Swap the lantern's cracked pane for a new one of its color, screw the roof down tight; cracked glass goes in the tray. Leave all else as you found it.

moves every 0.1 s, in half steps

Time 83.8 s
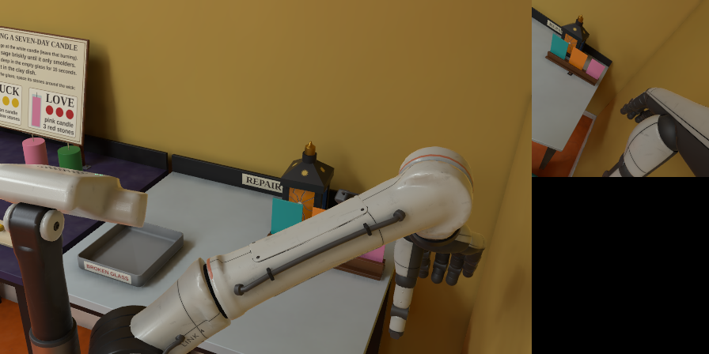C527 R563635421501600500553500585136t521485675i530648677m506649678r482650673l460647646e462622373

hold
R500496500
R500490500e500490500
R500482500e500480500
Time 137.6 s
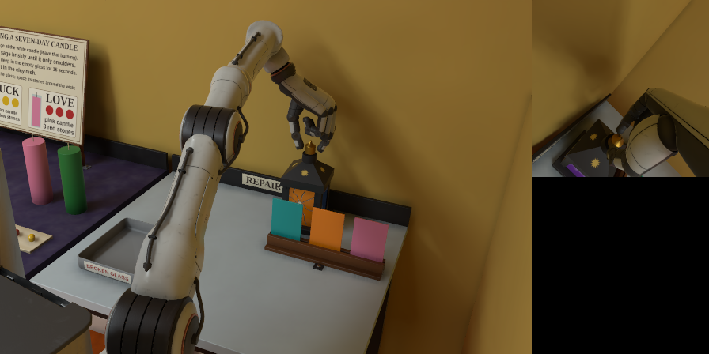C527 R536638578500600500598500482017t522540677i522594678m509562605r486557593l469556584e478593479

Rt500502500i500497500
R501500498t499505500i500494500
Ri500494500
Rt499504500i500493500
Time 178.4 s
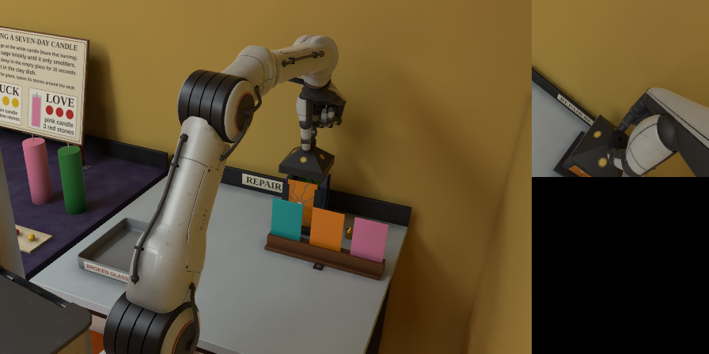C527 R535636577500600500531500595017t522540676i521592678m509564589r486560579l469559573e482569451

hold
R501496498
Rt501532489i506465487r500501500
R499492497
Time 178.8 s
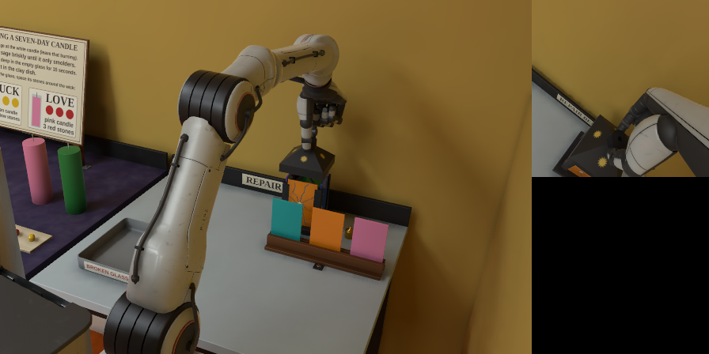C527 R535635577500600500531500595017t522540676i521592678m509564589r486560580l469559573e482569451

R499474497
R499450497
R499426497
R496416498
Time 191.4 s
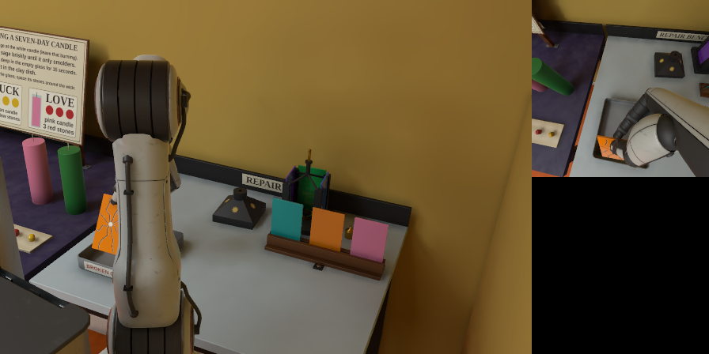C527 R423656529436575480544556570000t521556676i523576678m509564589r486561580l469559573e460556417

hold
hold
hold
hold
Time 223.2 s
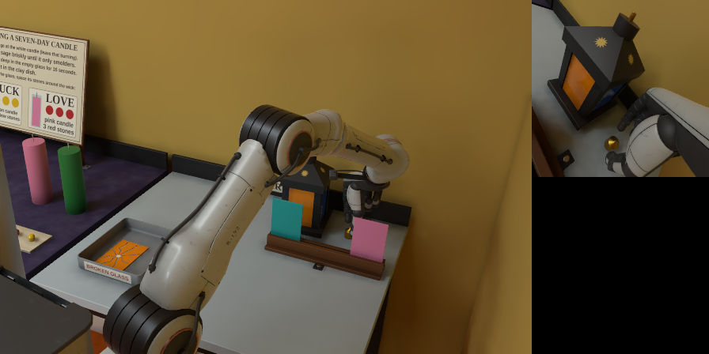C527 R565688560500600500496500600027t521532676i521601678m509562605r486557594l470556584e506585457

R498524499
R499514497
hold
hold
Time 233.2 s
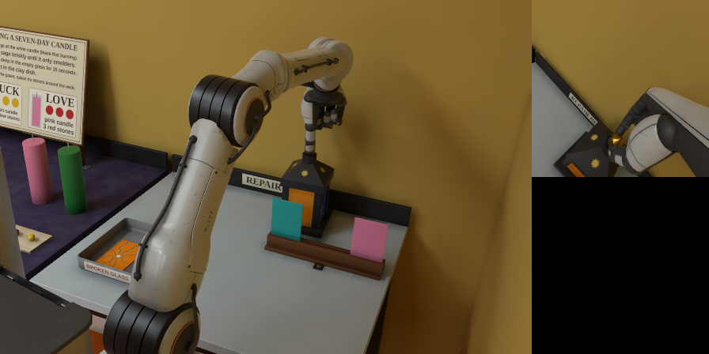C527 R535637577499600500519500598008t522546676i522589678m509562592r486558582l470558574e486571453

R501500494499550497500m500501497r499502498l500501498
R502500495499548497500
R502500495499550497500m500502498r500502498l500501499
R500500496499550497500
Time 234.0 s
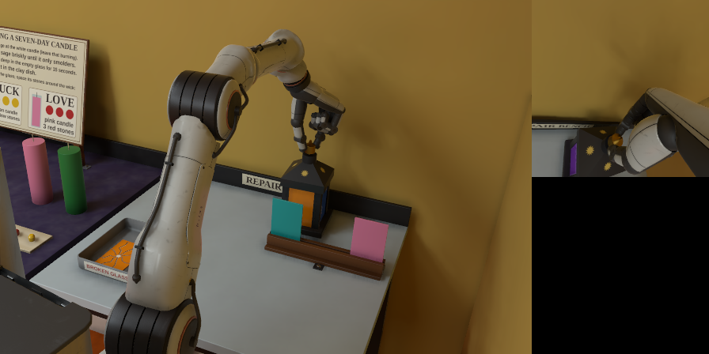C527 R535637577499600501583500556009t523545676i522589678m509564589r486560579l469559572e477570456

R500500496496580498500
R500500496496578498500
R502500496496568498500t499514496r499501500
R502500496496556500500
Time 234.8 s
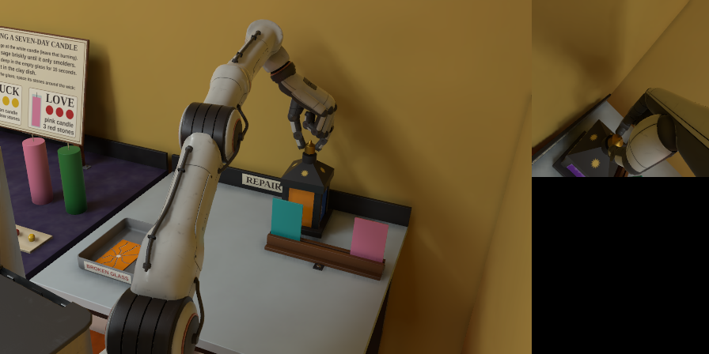C527 R536637578500600501598500482010t521545676i522588678m509564589r485561580l469559572e478591478

R500500496498500499500
hold
hold
Rt500509498i501491498
R499500497499498502500t500501500i500498500
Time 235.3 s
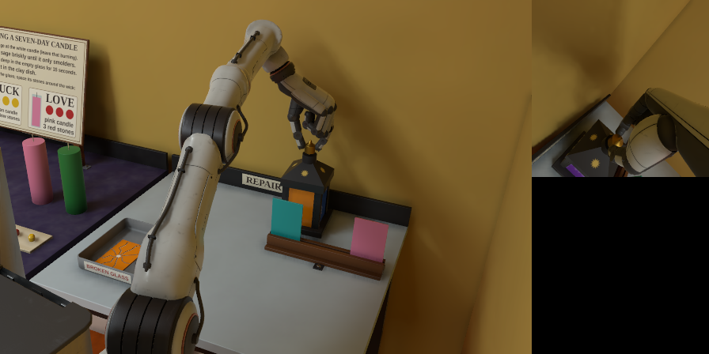C527 R536637578501600500598499482010t521545676i522588678m509564589r485561580l469559572e478592479

R499500497499494502500t500499500i500501500
R500500496500486500500t500498500i500501500
R500500496500468500500t500498500i500502500
R500498496502450501500t500498500i500502500
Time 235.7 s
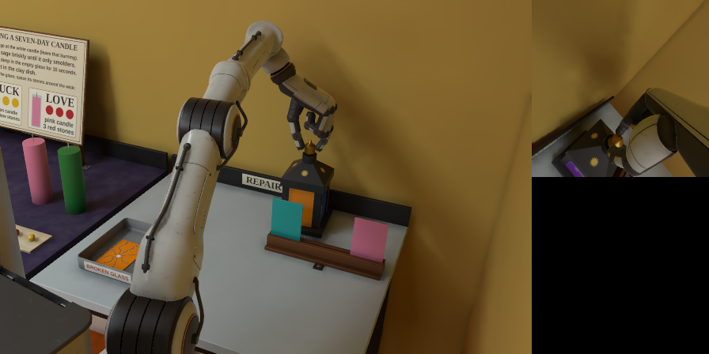C527 R536638578500600499600500495014t521542677i522590679m509564589r485561580l469559572e477587475

R500496496502436501500t500497499i500503499
R500496496504426502500t500498500m500499502r500499501l500499501
R502496496504420502500m500498507r500499502l501498505
R502494496504422500500m500499506r501497509l500498504
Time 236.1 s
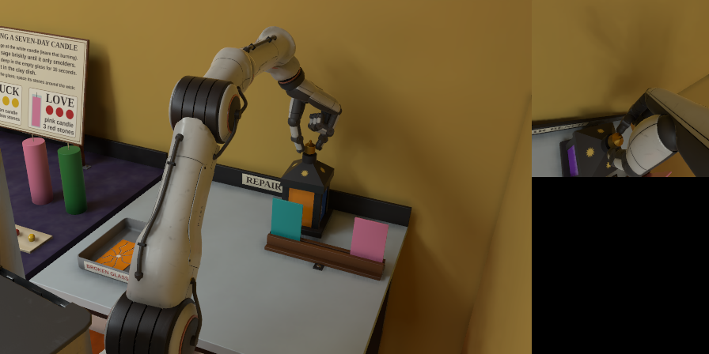C527 R535638577500600498588501547017t521539676i522593678m509563591r485560581l468558574e477573460

R502494496506428501500m500499510r501497507l501498508
R500496496505436502500m500500506r500499503l501499505
R502496496505444502500m499501506r500498504l501500504
R501496498504450502500m499500503r500500503l501500502
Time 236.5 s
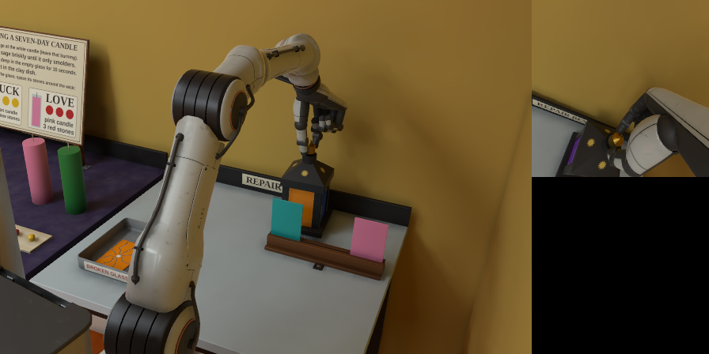C527 R535638577500600499555501584017t521539677i522594678m509562600r486557588l469556581e480569452

R501494498504452502500m500500503r500500503l500500502
R501496498504452502500m500500503r500500503l500500502
R502496496504452502500m500500503r500500503
R501496498504450502500l501499501
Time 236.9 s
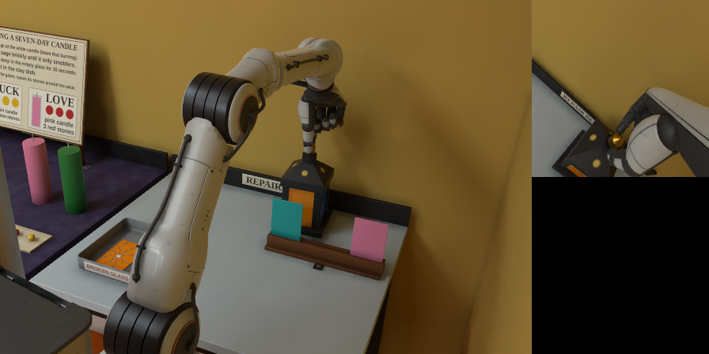C527 R536638577501600499521501598017t521539677i522594678m509562604r486556593l469556583e484570453

R501496498503448503500l501499501
R501498498501446503500
R501498498501440503500
R502496496501436503500
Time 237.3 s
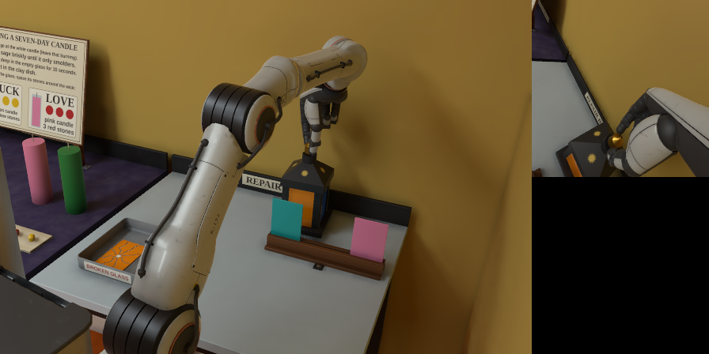C527 R536637577501600500479501598017t521539677i522594678m509561605r486557594l470556584e492577458

R501498498501442503500
R499498497501454503500
R499498497499460502500
R499498497499466502500
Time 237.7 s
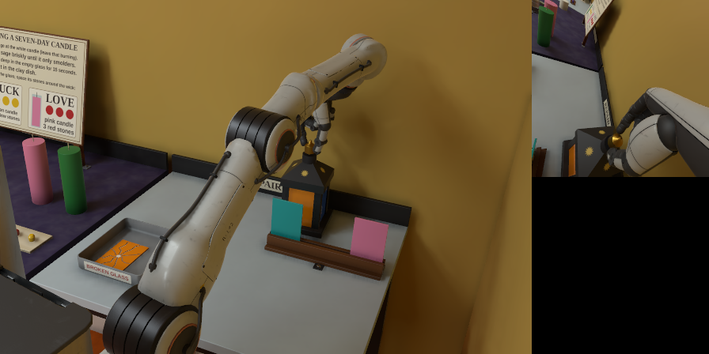C527 R536637577501600500444500583017t521539677i522594678m509561605r486557594l470556584e501591468

hold
hold
R498496495499498502500
R500500496
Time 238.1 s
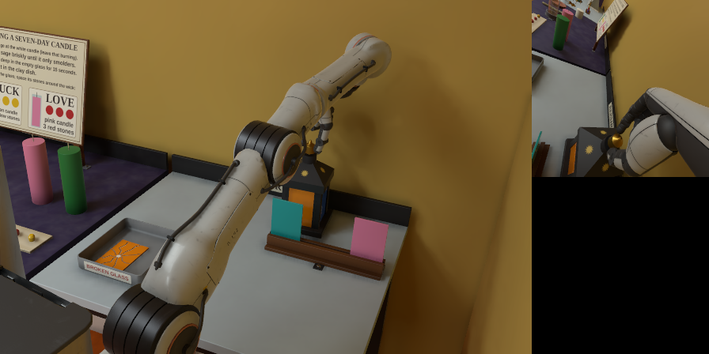C527 R536637577500600500438500578017t521539677i522594678m509561605r486557594l470556584e504598471

hold
Rt500504500i499498500
R500498496500502500500t500505500i500497500
Rt500505500i500496500
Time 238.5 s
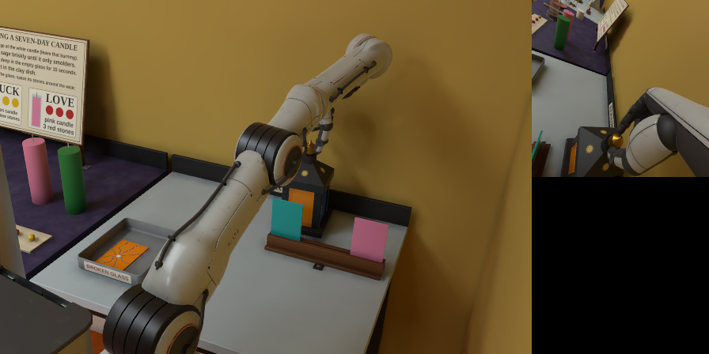C527 R536638577500600500438500578013t521542677i521593678m509561605r486557594l470556584e504598471

Rt500504500i500496500
R499498497500502500500t500504500i500501500
Rt500501500i500499500
Rt501505498i501493498m500500499r500501499l500500499
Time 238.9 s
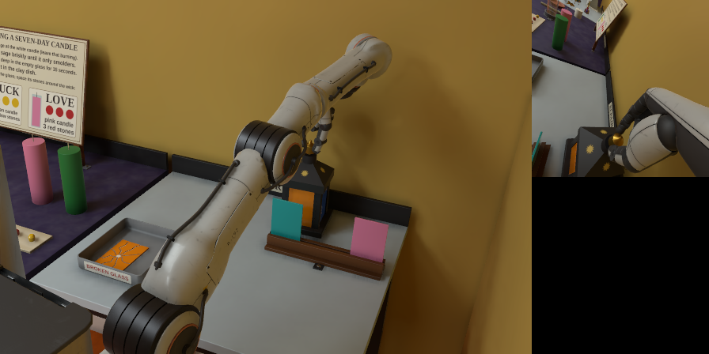C527 R536638577500600500439500579010t521545677i522592678m509561605r486557594l470556584e503597471

R499498497500502500500t501511497i501487497m500500495r500500496l501500496
R499498497500510500500t501514496i502485496
R499498497500526500500m500500495r500500496l501501496
R500498496501538498500t502514496i502486496m500500496r500500496l501501496
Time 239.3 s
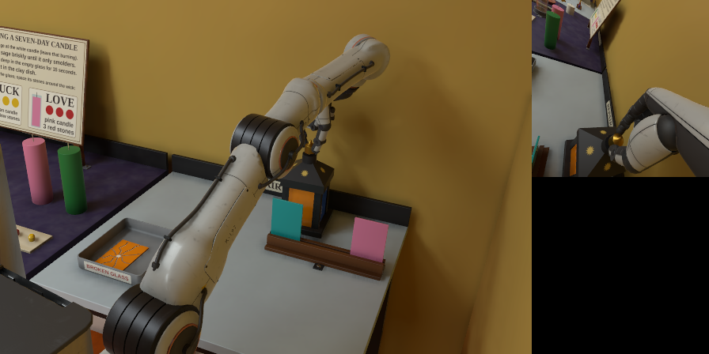C527 R536638577499600499446500584008t521546676i522590678m509562600r486557589l470556580e501591468

R500498496501548498500m500500496r500500496
R501498498501558498500m500500496r499501496l500501497
R501498498501562498500m500500496r499501496l500501497
R500498496501560498500m500500496r500501496l500501497
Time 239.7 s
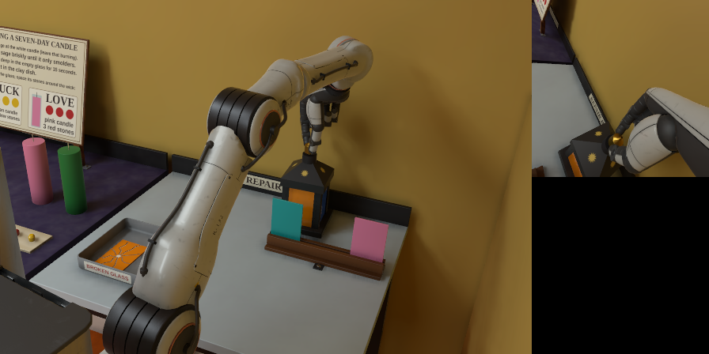C527 R536638577499600499485501599008t521546676i522590678m509562595r486557584l470558576e492577458

R502498496502558496500m500500496r500501497l500501497
R502498496502554496500
R502498496500552496500m500501497r499502498l500501498
R502500496499548497500
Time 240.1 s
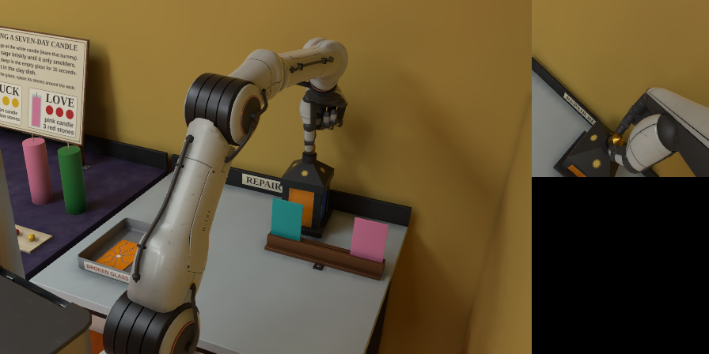C527 R536638577499600500527500596008t522546676i522590678m509562590r486558581l469559573e484570452

R502500496499548497500
R502500496499548497500m500501499r500502499
R502500496499550497500
R502500496499554497500
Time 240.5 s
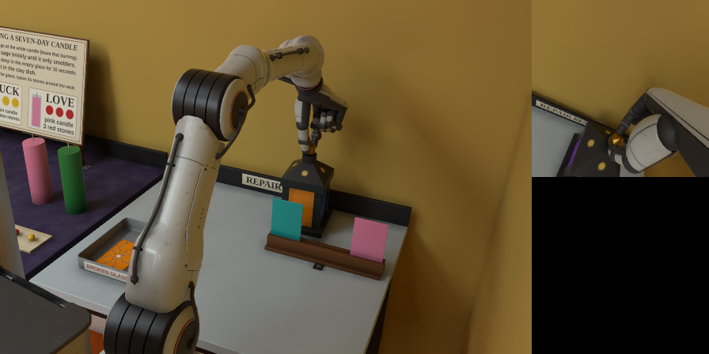C527 R535637577499600501556500583009t522546676i522590678m509563589r486560580l469559572e479569452

R502500496498562499500
R502500496498574499500
R501500498496580498500
R501500498496580498500
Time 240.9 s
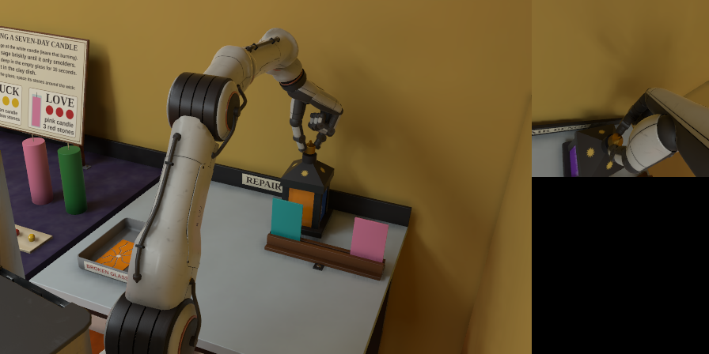C527 R535637577499600501592500539009t522546676i522589678m509564588r486561580l469559572e476573460

R501500498496576498500
R502500496496564498500
R502500496496554500500
R502500496497536501500
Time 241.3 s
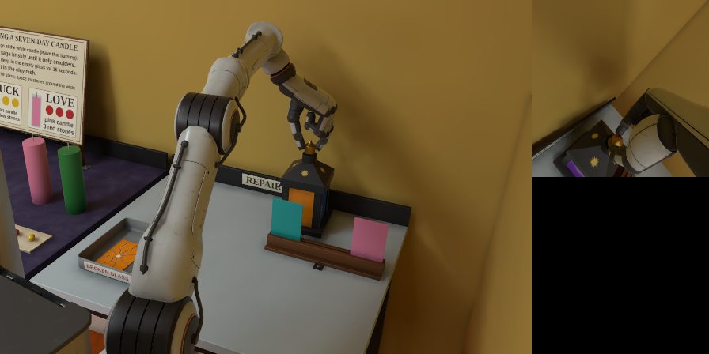C527 R535637578501600501599500489009t522545677i522588677m509564588r486561580l469559572e477587475

R502500496497516501500
hold
hold
Ri501489497
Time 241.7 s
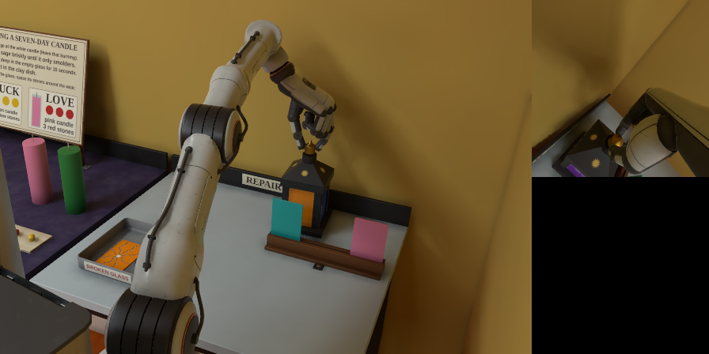C527 R535637578501600500598499482009t521545676i522588677m509564588r486561580l469559572e478592479

Rt501507499i501495499
R500500496499498502500t499500500i501500500
R500500496499492502500t500499500i500501500
R500500496500484500500t500499500i500502500
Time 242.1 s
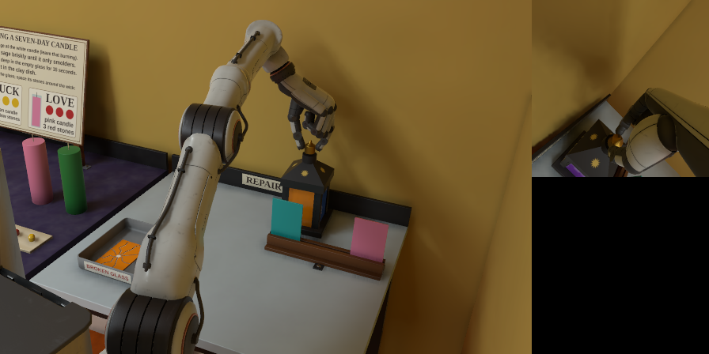C527 R536638577500600500599500484012t521543677i523590678m509564588r486561580l469559572e478591478

R502498496500468500500t500498500i500502500
R499498497502450501500i500502500
R500498496502436501500t500499499i499500500
R498496495504424502500
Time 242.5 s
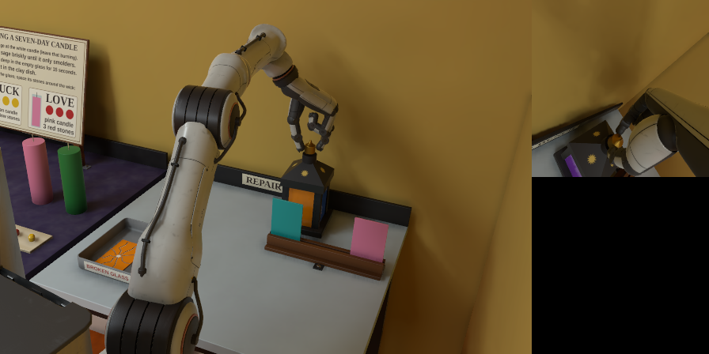C527 R536638577501600499598500519015t521541677i522592678m509564588r486561580l469559572e476579467

R500496496503420503500
R500496496504420502500t500498500i500501500m500500503r500498503l500499502
R499496497505428502500m500498510r501497509l500497507
R499494497505438502500i500502500m500499507r500499507l500498505
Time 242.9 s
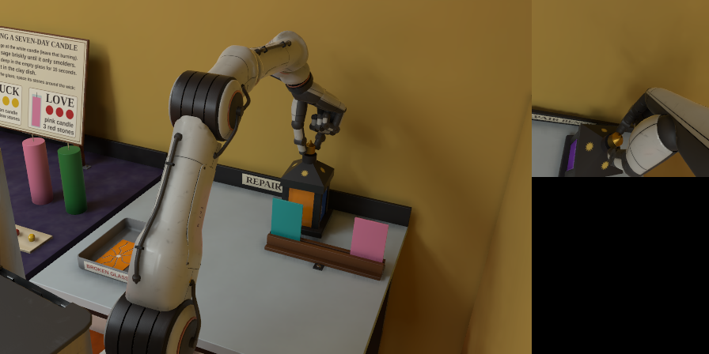C527 R536638577500600498572501570016t521540676i522592678m510563592r486558583l469557575e478570454

R501494498504444502500m499499510r500499504l502497505
R501494498504448502500m499500507r499500503l501499506
R501496498505450502500m499500507r499501504
R501496498504452502500m500500503r500500503l500501504
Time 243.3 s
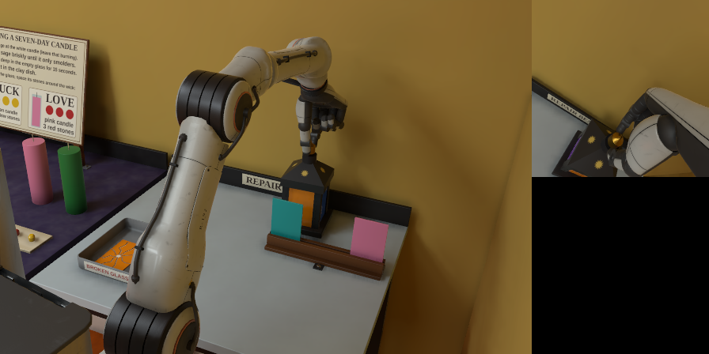C527 R536638577501600499538501592017t521539676i522594678m509561603r486558590l470555582e482569452

R501496498504452502500m500500503r500500503
R499496497503450503500
R499496497503448503500r500499502
R501496498501444503500
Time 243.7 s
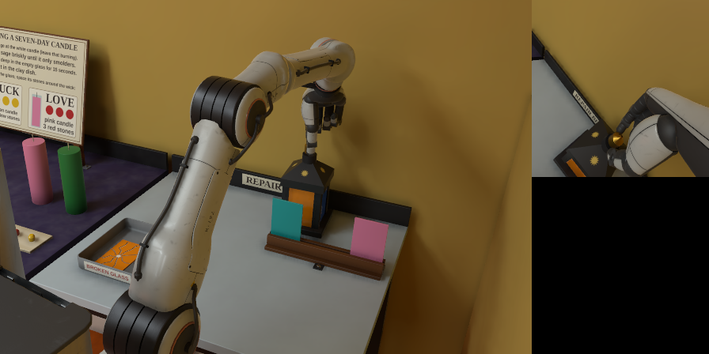C527 R536638577501600499507501600017t521539676i522594678m509561605r486558592l469556584e487573454

R501496498501440503500r500499501
R501496498503436503500
R498496499503442503500
R501496498501452503500
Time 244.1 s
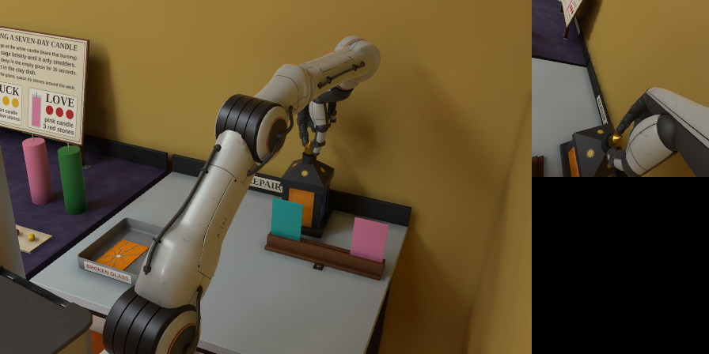C527 R536638577501600500458500591017t521539676i522594678m509561605r486557594l470556584e497584463

R501496498499460502500
R498498499499468502500
R496498498501482503500
hold
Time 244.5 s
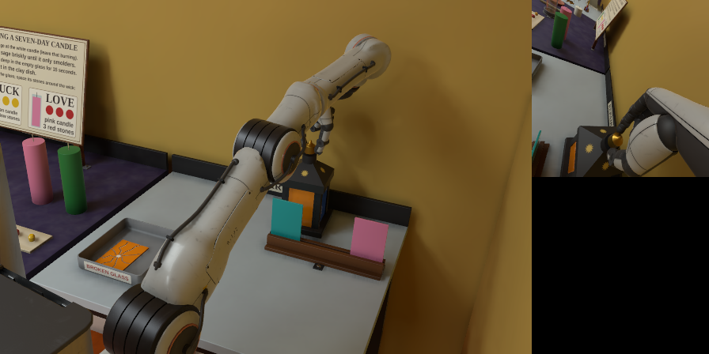C527 R536638577501600500438500579017t521539676i522594678m509561605r486557594l470556584e503596471

R498496495499498502500
hold
hold
R499496497t500503500i500497500
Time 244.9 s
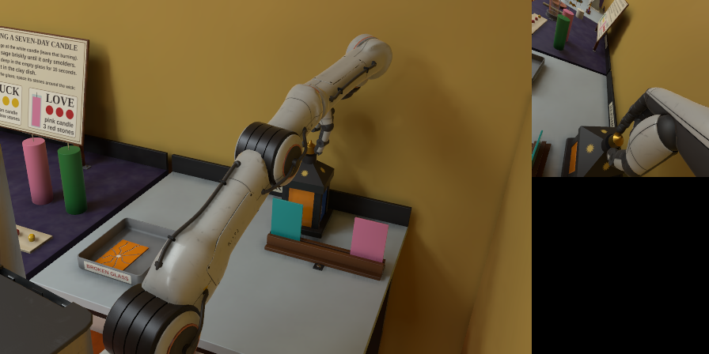C527 R536638577500600500438500578017t521539676i522594678m509561605r486557594l470556584e504598471

Rt500504500i500496500
R499498497502502501500i500496500
Rt500503500i500501500l501500501
Rt500503500i500501500
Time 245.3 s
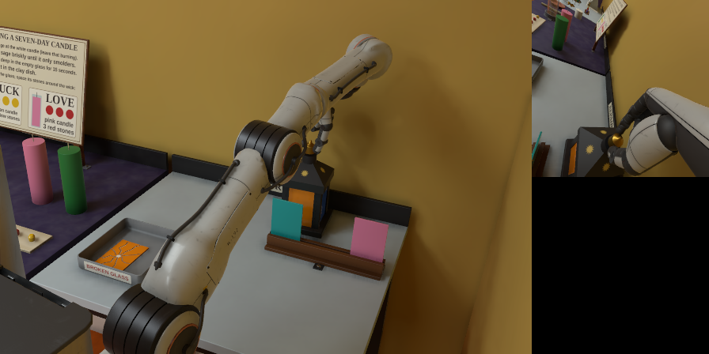C527 R536638577500600500438500579012t521543676i522592678m509561605r486557594l470556584e503597471

R499500497500502500500t500503500m499501500
Rt500503500
R499498497500506500500t500499500i500499500
R501498498500522500500t500504499i500494499m501500499r500500499l500500499
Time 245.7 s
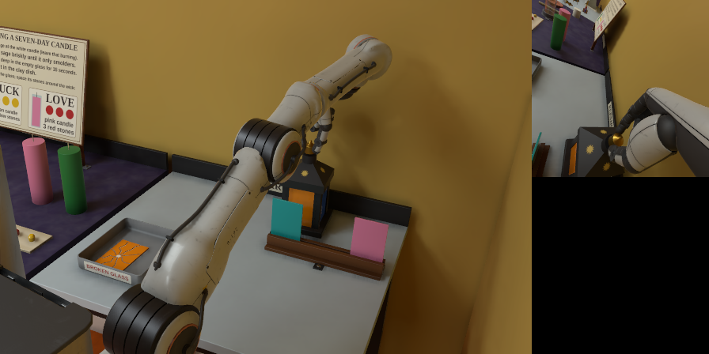C527 R536638577499600500440500580011t521545677i522593678m508562605r486557594l470556585e503595470

R499496497500538500500t501510497i501488497m501500495r500500496l500500496
R497496497501546498500t501514496i501486496l501500496
R499496497501554498500m500500495r500500496l501501496
R499496497501562498500t503514496i502487496m500500496r500500496l501501496
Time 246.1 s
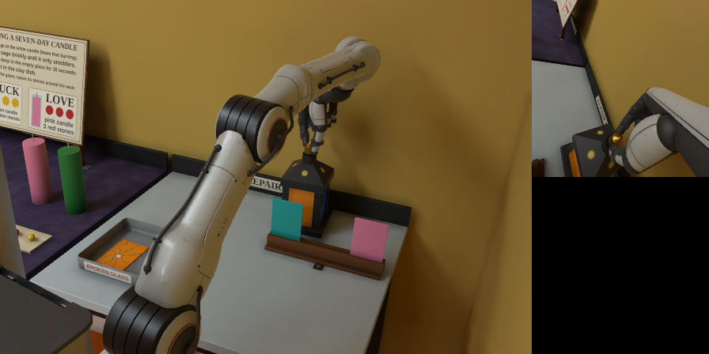C527 R536638577499600499471500596008t520546676i522590678m509562600r486557590l470556581e495581461

R499496497502562496500m500500496r500500496
R499498497502558496500m500500496r500501496l500501497
R499496497501554498500m500500496r500501496l500501497
R499496497501550498500m500500496r500501496l500501497
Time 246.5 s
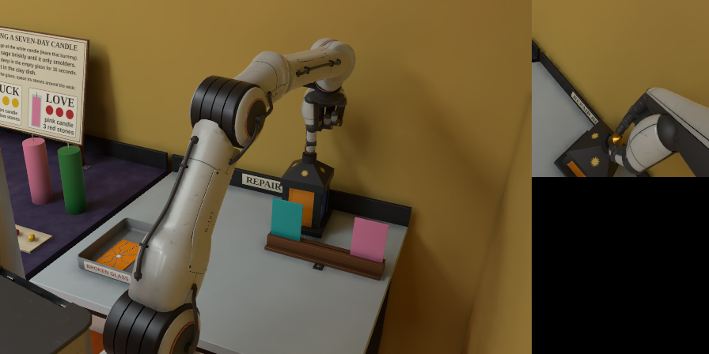C527 R536638577498600500515500599008t521547676i522590678m509562595r486557584l470558576e486571453

R499498497500550496500m500500496r499501496l500501497
R501498498500548496500m500501496l500501497
R501498498499548497500t501513496r499502498
R500498500498550499500
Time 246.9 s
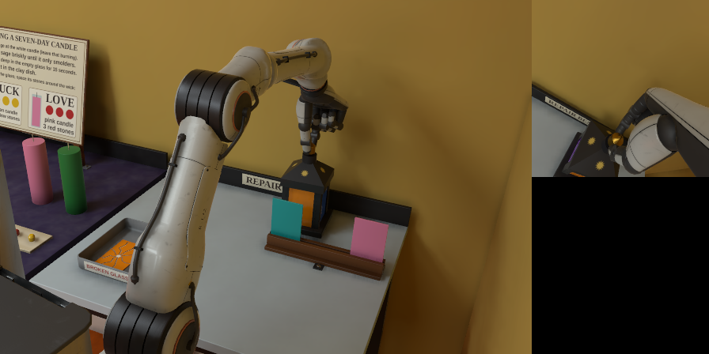C527 R536638577499600501550500586008t522547676i523590677m509563590r486559580l469559573e480569451

R501498498499554497500
R501498498499560497500m500501499r500502499
R501498498497570497500
R501498498496580498500
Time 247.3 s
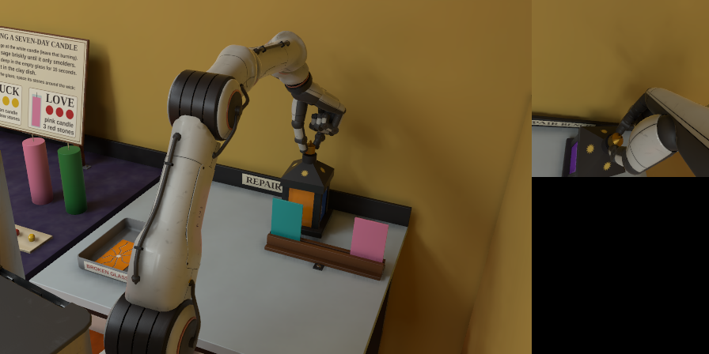C527 R535638577499600501579500561009t521546676i523590677m509564589r486560580l469559572e477571456

R500498500496582498500
R500498500496576498500
R501498498496564498500
R503498499496554498500t503515496i501488497
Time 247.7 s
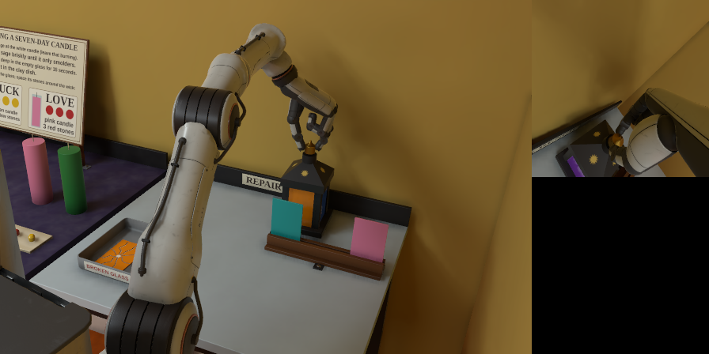C527 R535638578500600501600500501010t520546676i523589677m509564589r486561579l469559572e477583471

R501498498496542498500
hold
R502498496497504501500
hold
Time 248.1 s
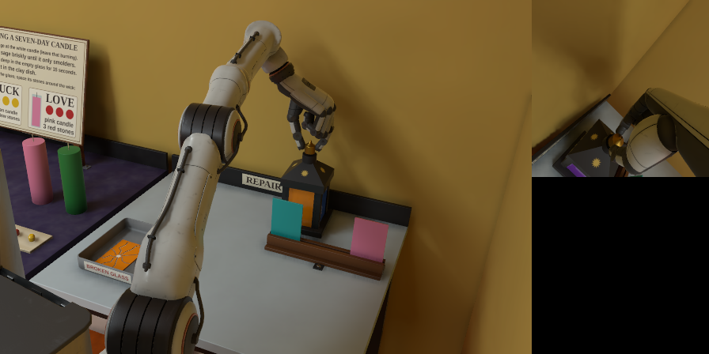C527 R535638578501600500598500482010t520546676i522589678m509564589r486561579l469559572e477592479

hold
Rt502508498i501493498
R499498497500498500500t500501500i500499500
R499498497500494500500t500499500i500501500
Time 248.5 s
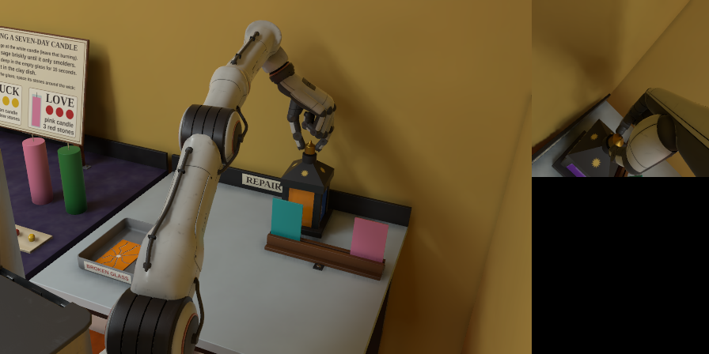C527 R535638578501600500598499482010t520545676i522590678m509564589r486561579l469559572e477592479

R502498496500486500500t500498500i500502500
R502498496500468500500t500498500i500502500
R500498496502452501500
R501496494502438501500t500499500i500499500
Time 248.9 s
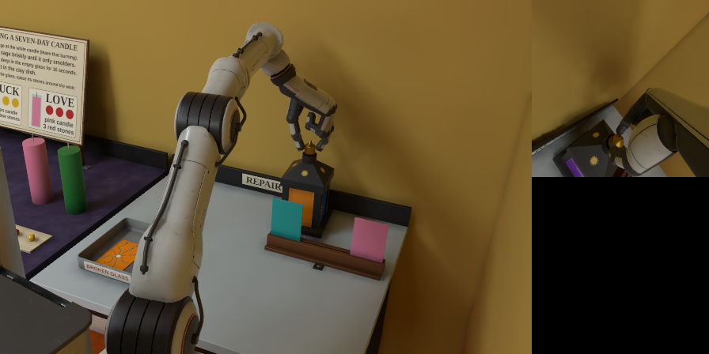C527 R535638578501600499600499505014t520543676i522592678m509564589r486561579l469559572e477583471

R501496494502426501500i500499500
R501496494504422502500
R500496496504422502500t501498500i500501500m500500503r500497504l500499502
R502496496504428502500r500496505
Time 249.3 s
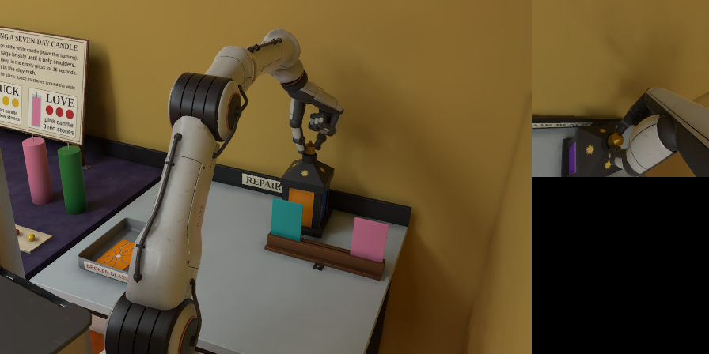C527 R535638577500600498581501558015t520542676i522592678m509564589r486560580l469559573e477571457

R502496496505436502500l500499502
R502496496505444502500m500496506r500499503l500499502
R502494496504448502500t501499500m500499506r500500503l501498508
R501496498504452502500m500497508r500502506
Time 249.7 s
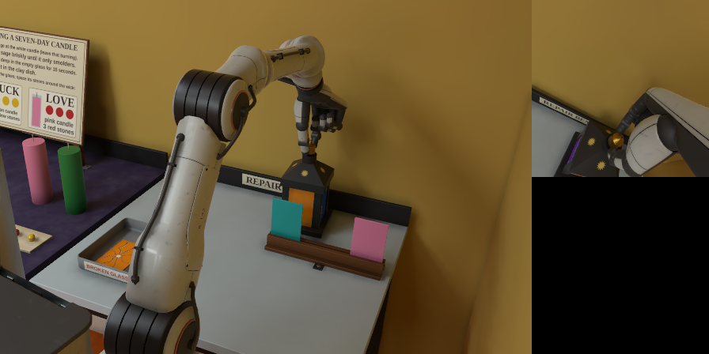C527 R535638577500600499548501588015t521540676i522593678m510561596r486557586l469557577e480569452

R502496496504452502500i499500500m500498506r500501506l501500504
R502498496502450501500m499498505r500500506l501500503
R501496498501450503500m499500503r500500503
R501498498501448503500r500499502
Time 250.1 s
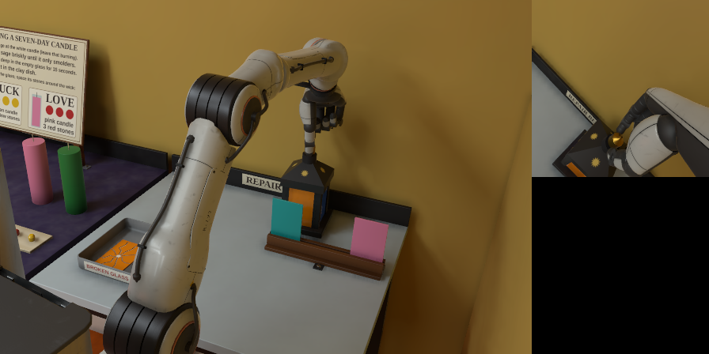C527 R536638577501600499513501599015t521540676i521594678m509559602r486558593l470556583e486571453

R501498498503444503500m500501502l500500501
R502498496503440503500m500501502
R502496496501438503500
R499496497501440503500m500502502
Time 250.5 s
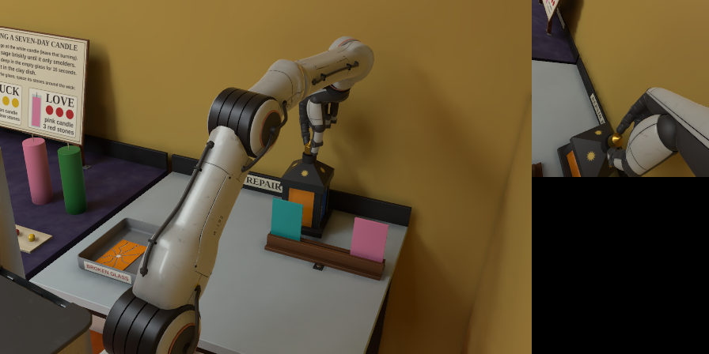C527 R536638577501600500474500597016t521540676i521594678m509560604r486557594l469556584e494580460

R501498498501452503500
R502500496499458502500
R499500497499466502500
R497500497498482504500
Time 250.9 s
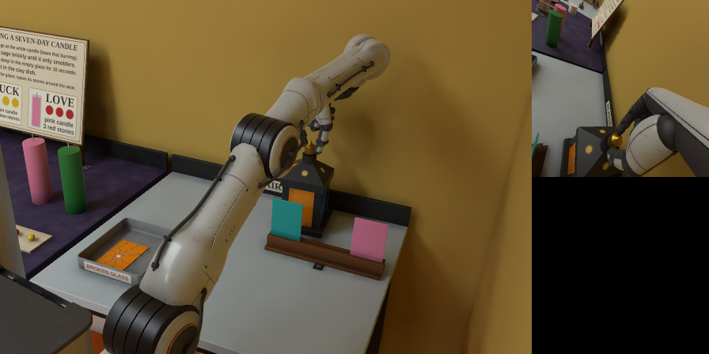C527 R536638577501600501440500580016t521540676i521594678m509562605r486557594l469556584e502594470

R498498495
Ri501500500m499500500
hold
hold
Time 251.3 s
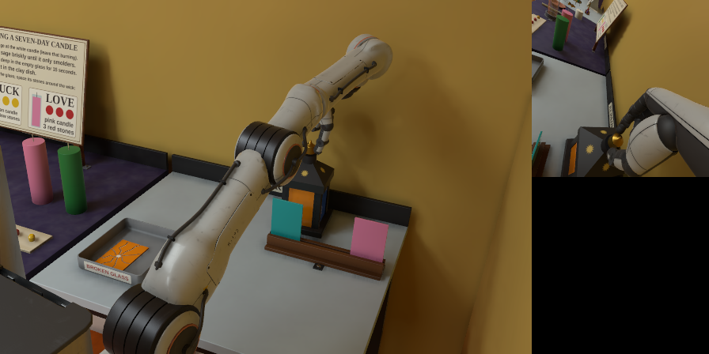C527 R536638577499600500438500579016t521540676i522594678m509562605r486557594l469556584e504598471

Ri500499500
Rt500504500i500496500
R499498497501500498500
Ri500495500
